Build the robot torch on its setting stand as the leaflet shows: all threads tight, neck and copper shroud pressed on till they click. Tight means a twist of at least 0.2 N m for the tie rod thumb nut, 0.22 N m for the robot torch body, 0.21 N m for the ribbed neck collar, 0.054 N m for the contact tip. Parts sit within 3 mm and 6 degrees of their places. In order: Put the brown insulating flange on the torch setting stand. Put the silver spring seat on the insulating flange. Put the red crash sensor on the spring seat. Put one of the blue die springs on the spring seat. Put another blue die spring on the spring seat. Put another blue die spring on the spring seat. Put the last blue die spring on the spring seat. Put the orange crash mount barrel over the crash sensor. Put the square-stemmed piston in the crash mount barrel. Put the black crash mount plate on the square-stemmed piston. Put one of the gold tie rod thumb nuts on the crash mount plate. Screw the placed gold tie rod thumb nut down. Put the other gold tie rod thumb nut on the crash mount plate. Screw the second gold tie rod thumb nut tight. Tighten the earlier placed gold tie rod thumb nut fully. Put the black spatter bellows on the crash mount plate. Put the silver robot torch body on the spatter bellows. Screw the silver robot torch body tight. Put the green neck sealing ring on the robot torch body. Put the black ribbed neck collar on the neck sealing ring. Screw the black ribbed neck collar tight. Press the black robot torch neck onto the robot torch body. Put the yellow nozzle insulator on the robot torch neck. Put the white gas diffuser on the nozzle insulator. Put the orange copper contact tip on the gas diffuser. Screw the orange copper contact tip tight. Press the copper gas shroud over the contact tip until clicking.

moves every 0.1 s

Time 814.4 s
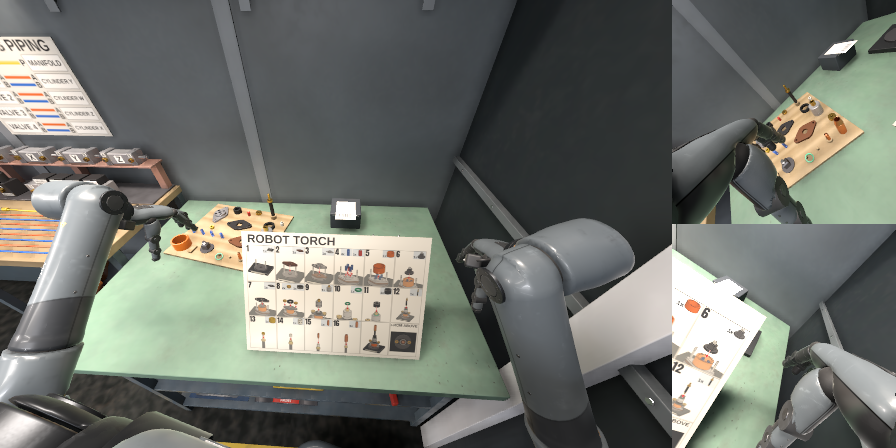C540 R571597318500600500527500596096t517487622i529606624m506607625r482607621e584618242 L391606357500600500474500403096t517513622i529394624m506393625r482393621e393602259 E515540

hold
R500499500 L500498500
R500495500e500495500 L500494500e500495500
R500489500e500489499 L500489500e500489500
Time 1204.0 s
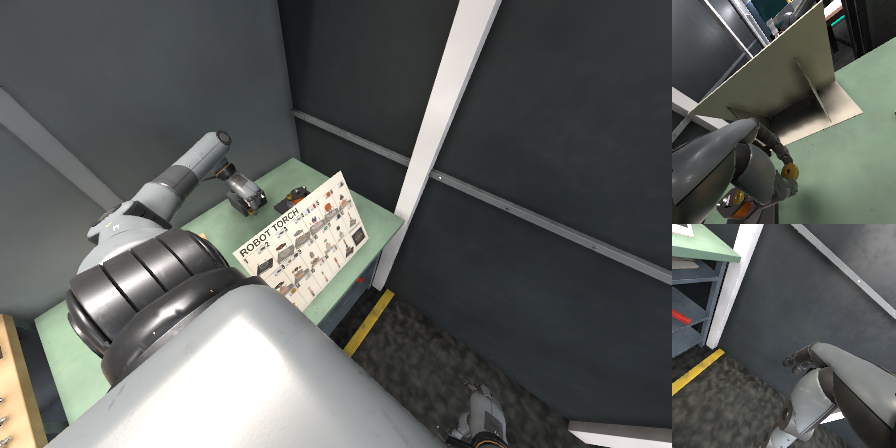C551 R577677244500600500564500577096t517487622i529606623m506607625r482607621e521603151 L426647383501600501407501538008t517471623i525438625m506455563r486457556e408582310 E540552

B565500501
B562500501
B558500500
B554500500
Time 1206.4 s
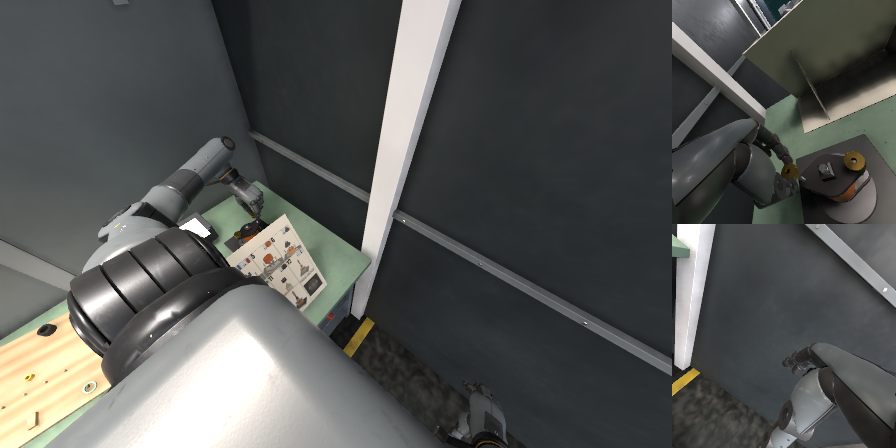C551 R577677244500600500564500577096t517487622i529606623m506607625r482607621e521603151 L427653383501600501407501538008t517471623i525438625m506455563r486457556e410584311 E540552

L501508500
hold
hold
hold
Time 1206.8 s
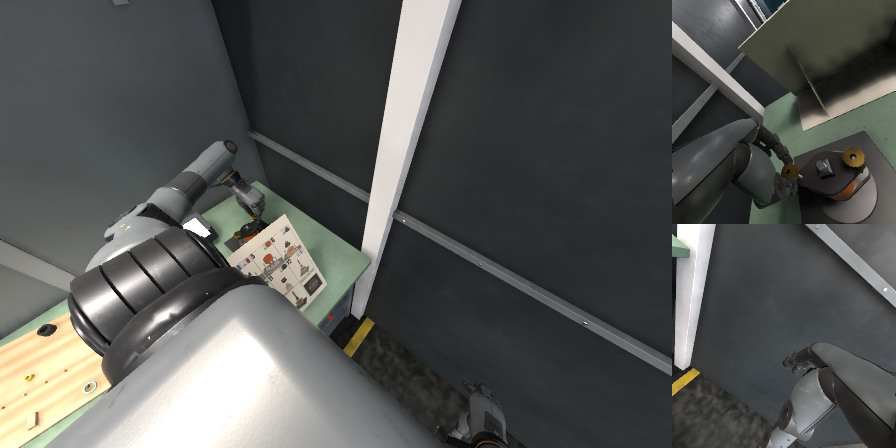C551 R577677244500600500564500577096t517487622i529606623m506607625r482607621e521603151 L427655383501600501407501538008t517471623i525438625m506455563r486457556e411585311 E540552

hold
L499501499500500499500
L497502498499500497500
L497503498499500496500
L498503499499500497500
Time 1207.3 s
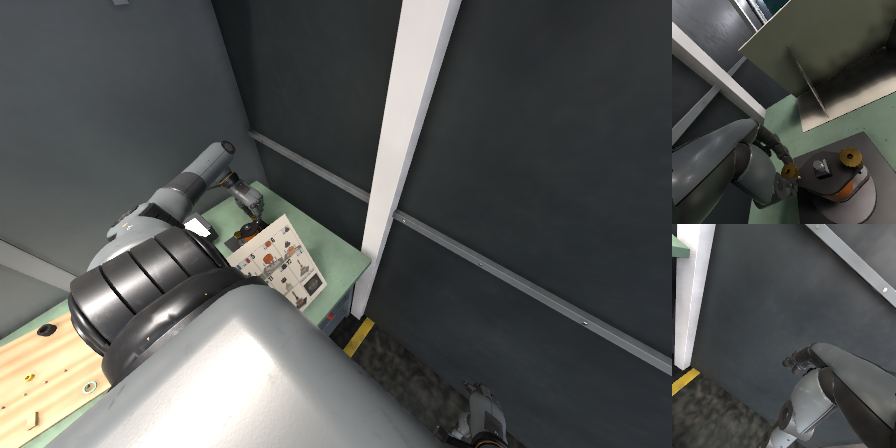C551 R577677244500600500564500577096t517487622i529606623m506607625r482607621e521603151 L427656383505600500408504538008t517471623i525438625m506455563r486457556e412585312 E540552

L499503500499500498500
L501502500
L501501500
L501501500
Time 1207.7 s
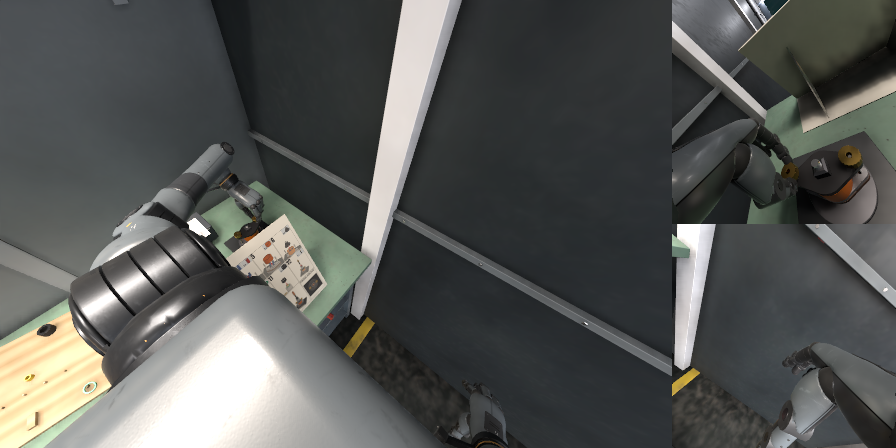C551 R577677244500600500564500577096t517487622i529606623m506607625r482607621e521603151 L427657382507600499408506538008t517471623i525438625m506455563r486457556e413586313 E540552

L501501500
L501501500
L501501500
L501501500
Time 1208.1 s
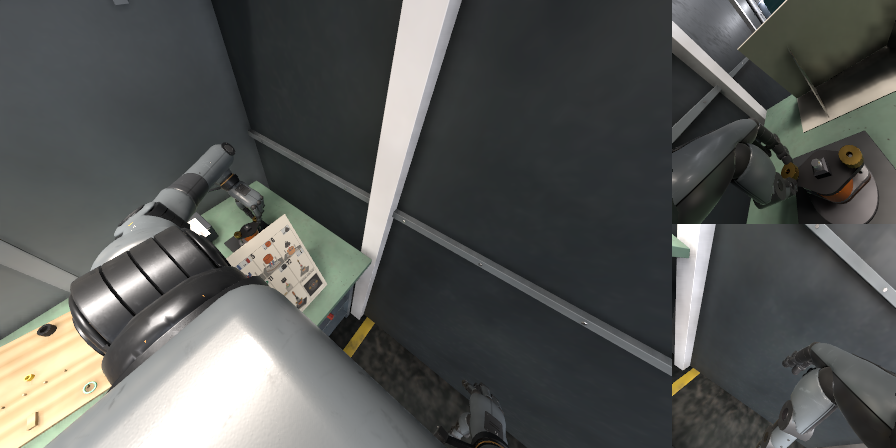C551 R577677244500600500564500577096t517487622i529606623m506607625r482607621e521603151 L427658383506600499408506538008t517471623i525438625m506455563r486457556e414586313 E540552

L501501500
L501502500
hold
L500501500
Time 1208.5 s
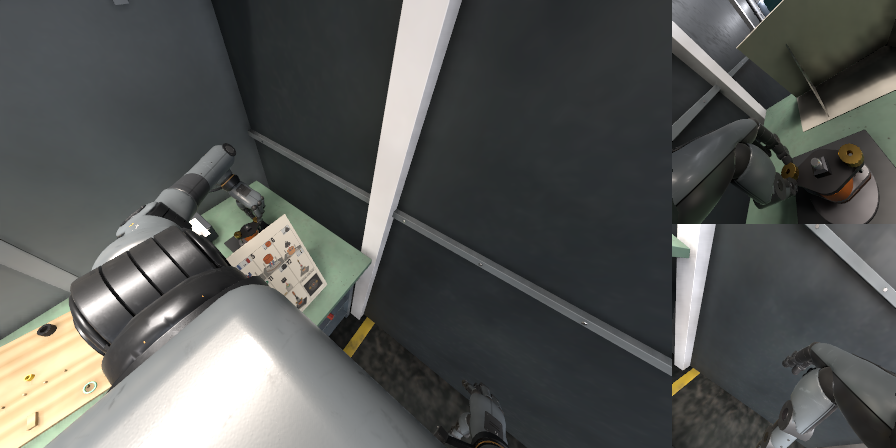C551 R577677244500600500564500577096t517487622i529606623m506607625r482607621e521603151 L427658383506600499408506538008t517471624i525438625m506455563r486457556e414586313 E540552

L500502499
L500502499
hold
L500501499
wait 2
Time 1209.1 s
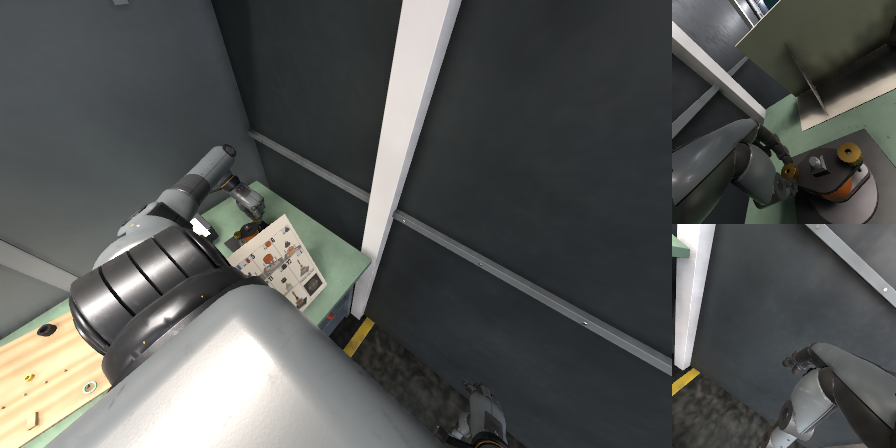C551 R577677244500600500564500577096t517487622i529606623m506607625r482607621e521603151 L427659383506600499408506538008t517471624i525438625m506455563r486457556e414586314 E540552

L500502500t503488497i499510497
Lt501496499i500503499
Lt500501500i500499500
Lt500501500i500499500
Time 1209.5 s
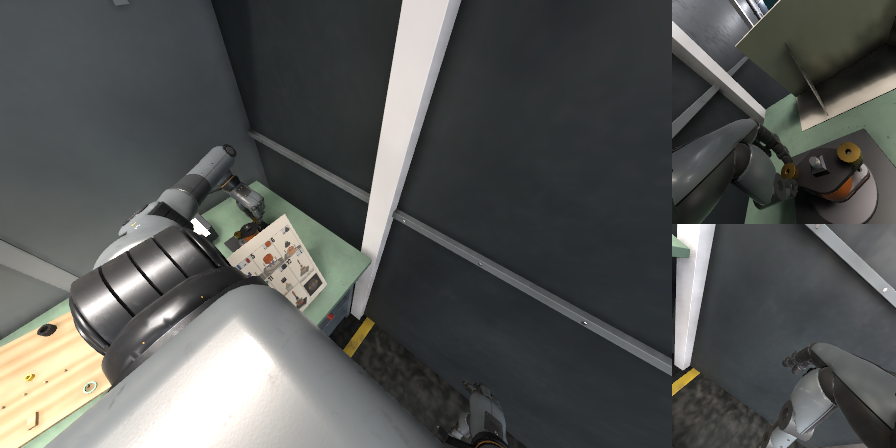C551 R577677244500600500564500577096t517487622i529606623m506607625r482607621e521603151 L427659383506600499408506538010t516472624i525437625m506455563r486457556e415586314 E540552

Lt500502500i500498500
L500500500t500502500i500498500
Lt500504500i500496500
Lt500503500m500501502r500501502
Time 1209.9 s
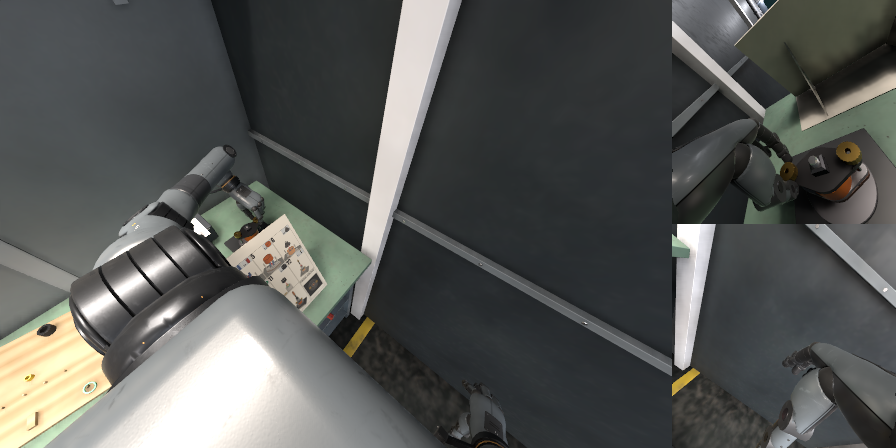C551 R577677244500600500564500577096t517487622i529606623m506607625r482607621e521603151 L427660383506600499408506538014t516475624i525434625m506455563r486457556e415587314 E540552

Lt500501500m500500506r500502506
Li500499500m500500506r500503507
Lm500500506r500501506
Lm500500505r500500504
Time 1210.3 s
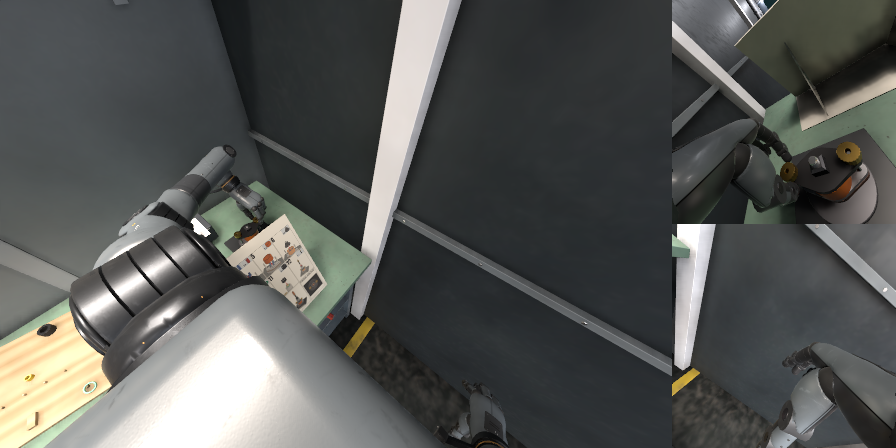C551 R577677244500600500564500577096t517487622i529606623m506607625r482607621e521603151 L427660383506600499408506538016t516476624i525432625m506456570r487460563e415587314 E540552

Lm500501504r500500503
Lm500500503
hold
L501500499m500500501
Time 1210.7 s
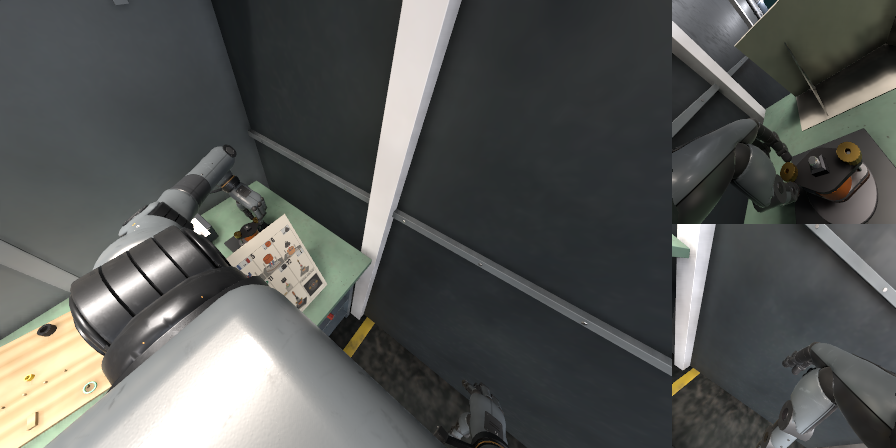C551 R577677244500600500564500577096t517487622i529606623m506607625r482607621e521603151 L427660383506600499408506538016t516476624i525432625m506456575r487460566e415587314 E540552

L503499493
L506499488
L505499493t501499500
L503500502t503495500
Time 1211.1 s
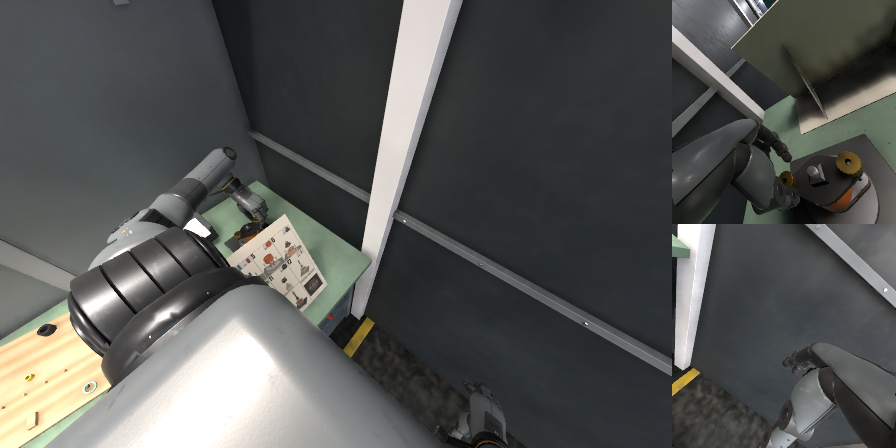C551 R577677244500600500564500577096t517487622i529606623m506607625r482607621e521603151 L429659380506600499408506538021t515482624i525432625m506456575r487460566e412587310 E540552

L505500506t503492499
L507500506t503491499
L509500505t501491499
L508499504t500489499
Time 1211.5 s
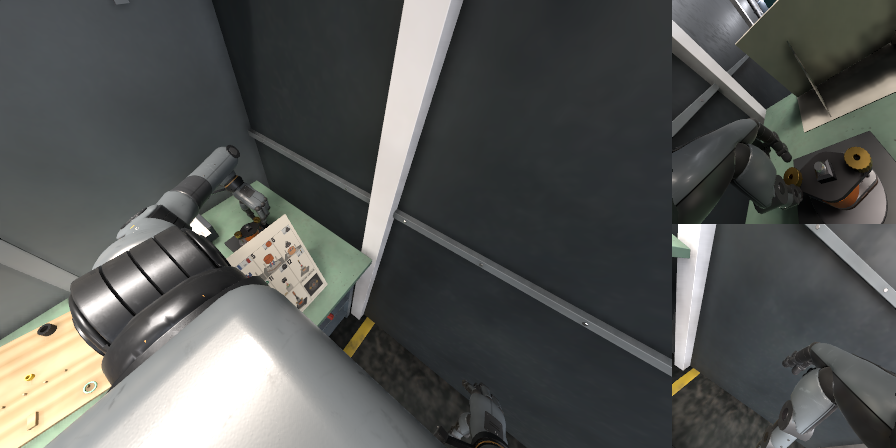C551 R577677244500600500564500577096t517487622i529606623m506607625r482607621e521603151 L430659382506600499408506538021t518482624i525432625m506456575r487460566e414587312 E540552

L495499509t500488498
L482500513t500487498
L484500507
L492500497t499502501
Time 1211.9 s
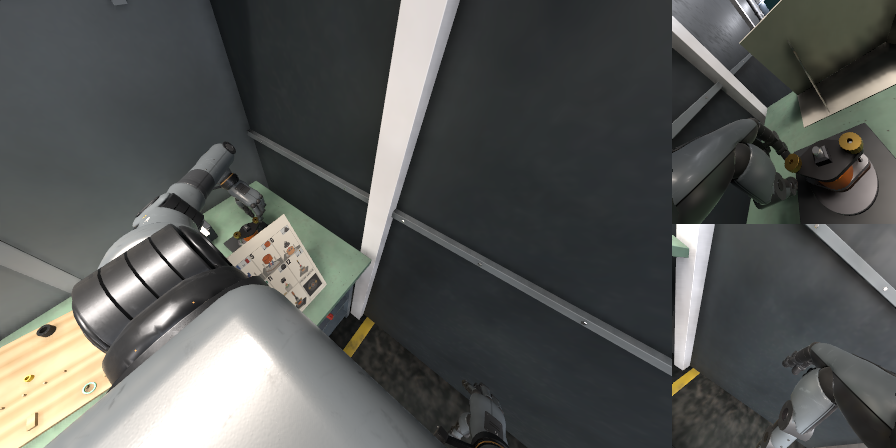C551 R577677244500600500564500577096t517487622i529606623m506607625r482607621e520603151 L425659386507600499408507538011t517470623i526428626m506456575r487460566e418585318 E540552

L494499493t500505501
L491500492t500505501i500504499
L489500494t500503500i500506499
R500500501 L492500496i499508498
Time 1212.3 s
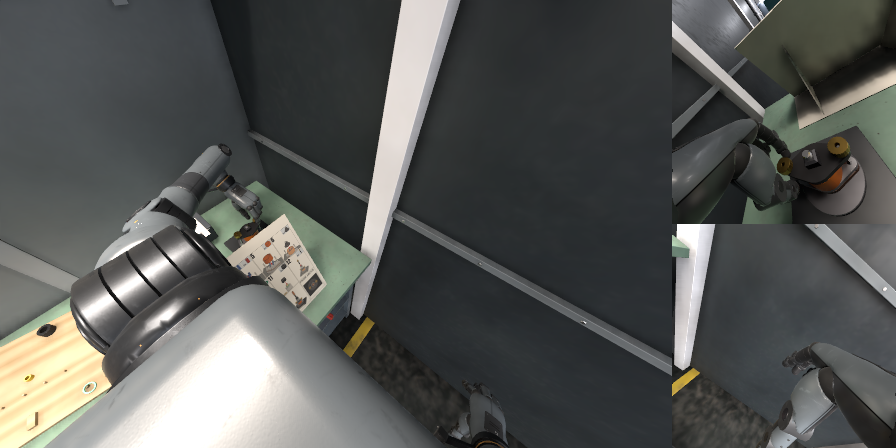C551 R577677244500600500564500577096t517487622i529606623m506607625r482607621e521603151 L422659383507600499408507538017t517475624i526426626m506456575r487460566e416586316 E540552

L507500492i499509498
L521500488i499510498
L518500493i500504499
R500500498 L509499503i500498501
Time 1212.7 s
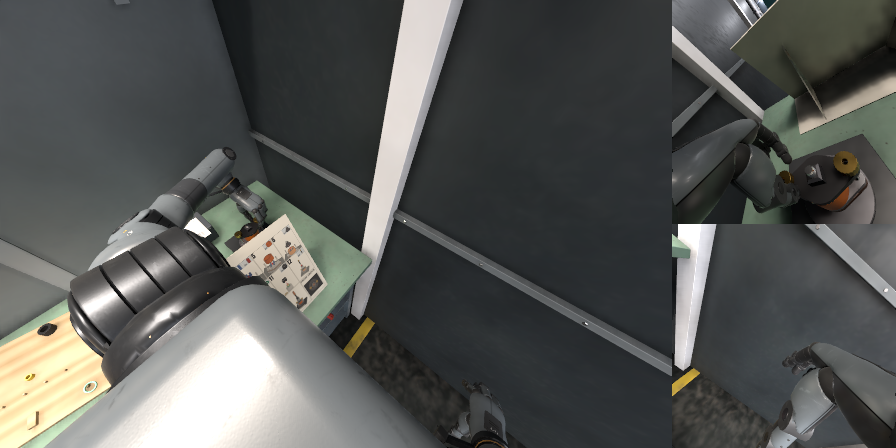C551 R577677244500600500564500577096t517487622i529606623m506607625r482607621e522603151 L428659380506600499408506538017t517479624i525435624m506456575r487460566e412587310 E540552

L507500507
L508500508t499495499i500497501
R501500500 L510500506t499494499
L509499504t499492499
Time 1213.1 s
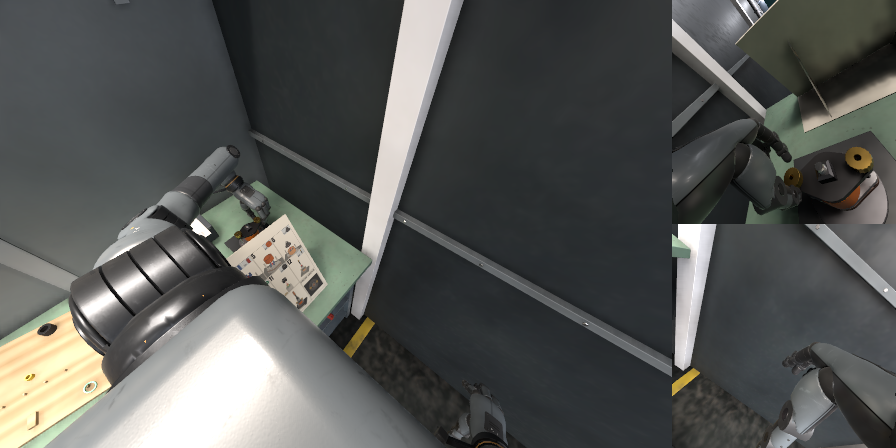C551 R577677243500600500564500577096t517487622i529606623m506607625r482607621e521603150 L431660382506600499408506538022t517482624i525432625m506456575r487460566e415588312 E540552

L494499509t499490499
L480500513t500488499
L483499507t501494499
R500500501 L492500497t501501500
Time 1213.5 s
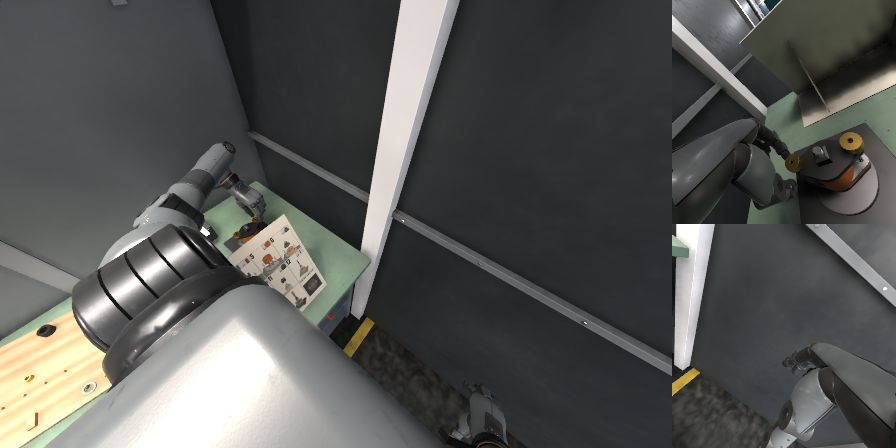C551 R577677243500600500564500577096t517487622i529606623m506607625r482607621e520602150 L425659386507600499408507538013t516472623i526429626m506456575r487460566e418586318 E540552

L493500492t501504500
R499499500 L491500491i500504499
L490500493i500506499
R499500501 L492500496i499508498
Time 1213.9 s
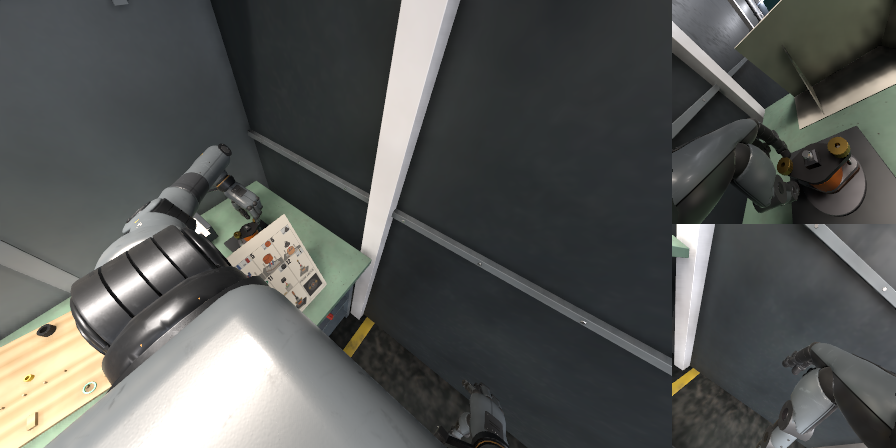C551 R577677244500600500564500577096t517487622i529606623m506607625r482607621e521603151 L422659383507600499408507538018t517475623i526426626m506456575r487460566e416586316 E540552

L506501493i499509498e488499487
L521500488i499510498e483502479
L518499493
R501500498 L509499502i500499501
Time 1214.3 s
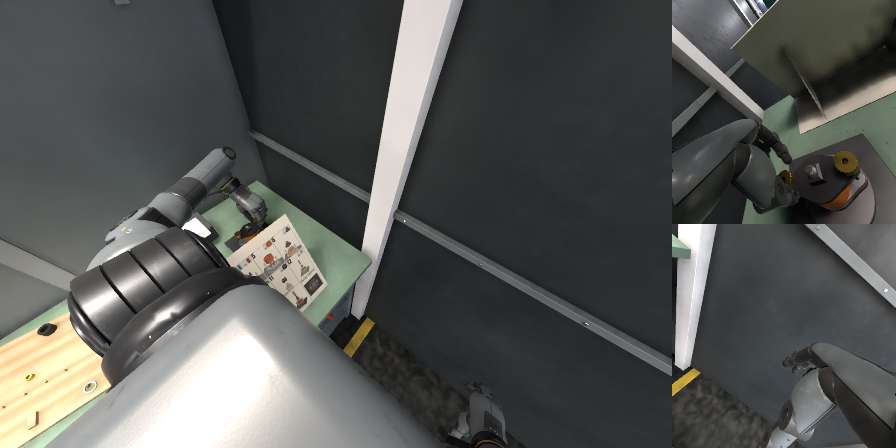C551 R577677244500600500564500577096t517487622i529606623m506607625r482607621e521603151 L428659380506600499408506538016t517479624i525436624m506456575r487460566e412586310 E540552

L507500507t500497500i501496501
L508500507t499496500
L510500505t499494500
L509500504t499492499
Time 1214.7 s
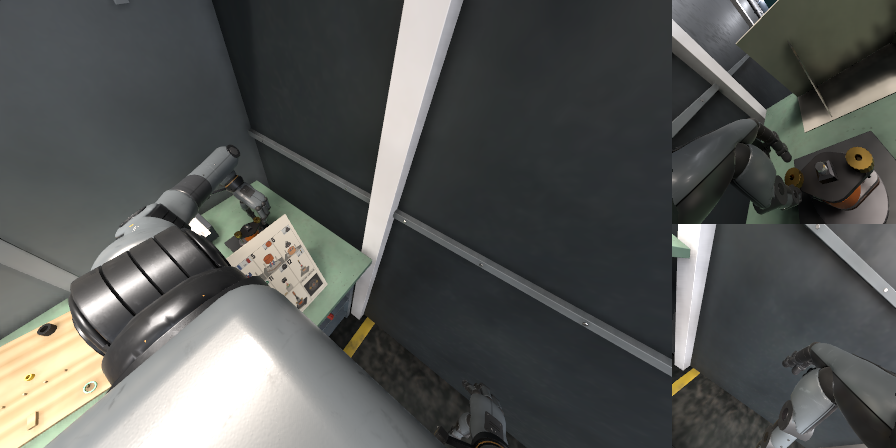C551 R577677244500600500564500577096t517487622i529606623m506607625r482607621e521603151 L431659383506600499408506538022t516482624i525432625m506456575r487460566e414587312 E540552

L494500508t499490499
L480500512t500489498
L483500506t501495499
L492500497t501501500
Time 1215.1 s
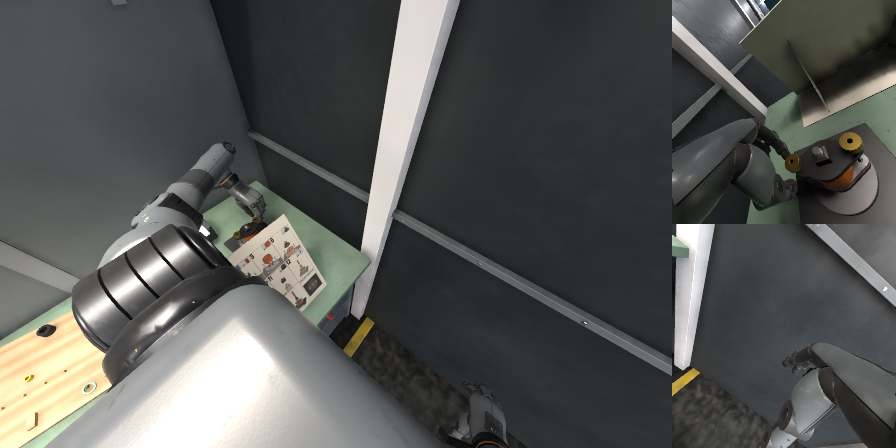C551 R577677244500600500564500577096t517487622i529606623m506607625r482607621e521603150 L425659386507600499408507538013t516472623i526429625m506456575r487460566e418585318 E540552

L493500493t501503501
L491500492t500503501i499504500
R499499500 L490500494i500506499
L492500496t500501500i499508499
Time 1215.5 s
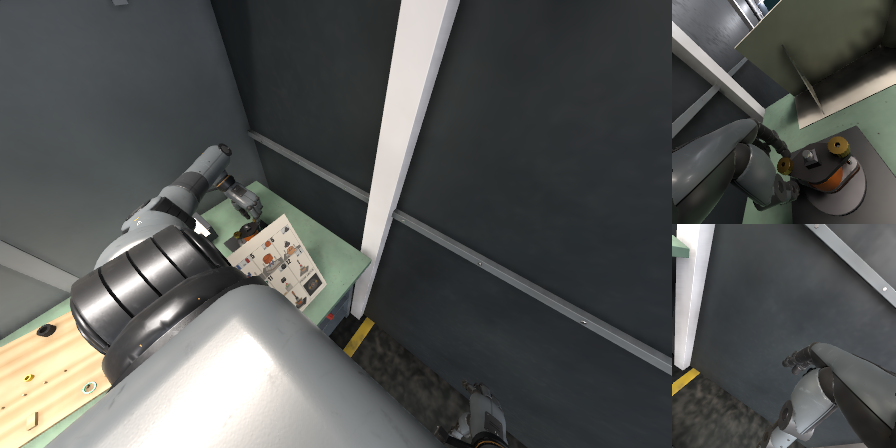C551 R577677244500600500564500577096t517487622i529606623m506607625r482607621e521603151 L422659383507600499408507538018t517475624i526426626m506456575r487460566e415585316 E540552

L506500492i499510499
L521500488i499510498
L518500493
L509499502i500498500
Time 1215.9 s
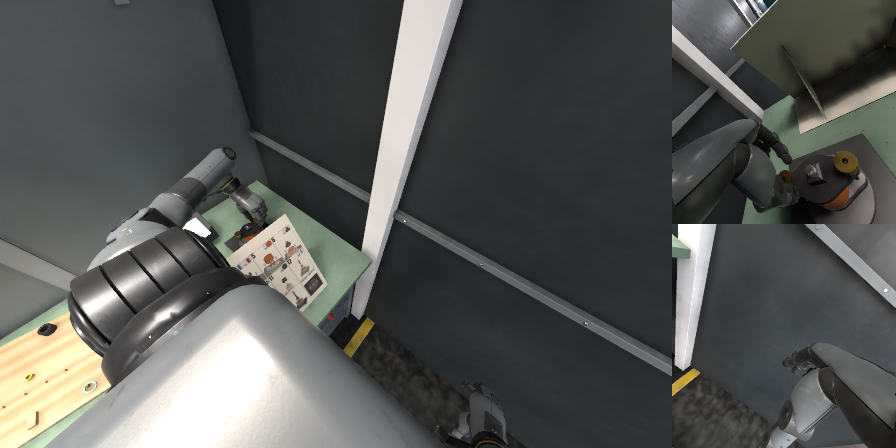C551 R577677244500600500564500577096t517487622i529606623m506607625r482607621e521603151 L428659380506600499408506538016t517479624i525436624m506456575r487460566e412587310 E540552

R501501500 L507500507i500496501
L508500507t499495499
R501500500 L510500505t499494499
L509500504t499492499i500499500
